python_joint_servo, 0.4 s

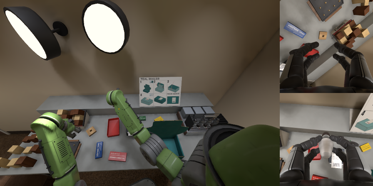R joints -23 -3 67 57 125 110 -97, 628 -53 321, 57 -12 -82, -19 -98 0, 17, tips 18 -17 145, 18 16 145, -18 16 145, -18 -18 145. L joints 10 -11 53 92 128 138 -28, 536 279 299, 43 7 -90, 73 55 40, 39, tips 19 27 147, 18 -28 147, -18 -28 147, -18 27 147. Torso joints 822. Base. Camera 111 -24 876, 70 -26 -67, -34 -94 0
right.servo_j([-0.398, -0.052, 1.172, 0.995, 2.188, 1.926, -1.696])
right.gripper.move(0.017)
right.move_thumb(0.018, -0.017, 0.145)
right.move_index(0.018, 0.016, 0.145)
right.move_middle(-0.018, 0.016, 0.145)
right.move_ring(-0.018, -0.018, 0.145)
left.servo_j([0.169, -0.197, 0.922, 1.609, 2.227, 2.401, -0.481])
left.gripper.move(0.039)
left.move_thumb(0.019, 0.027, 0.147)
left.move_index(0.018, -0.028, 0.147)
left.move_middle(-0.018, -0.028, 0.147)
left.move_ring(-0.018, 0.027, 0.147)
torso.move(0.822)
base.move(0.000, 0.000, 0.000)

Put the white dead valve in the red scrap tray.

right.servo_j([-0.392, -0.053, 1.170, 0.998, 2.197, 1.922, -1.696])
right.gripper.move(0.003)
right.move_thumb(0.017, 0.006, 0.133)
right.move_index(0.023, -0.018, 0.126)
right.move_middle(-0.012, -0.018, 0.126)
right.move_ring(-0.013, 0.018, 0.124)
left.servo_j([0.164, -0.194, 0.921, 1.606, 2.222, 2.400, -0.478])
left.move_thumb(0.019, 0.028, 0.146)
left.move_index(0.018, -0.027, 0.147)
left.move_middle(-0.018, -0.027, 0.147)
left.move_ring(-0.018, 0.028, 0.147)
base.move(-0.006, 0.014, 0.055)
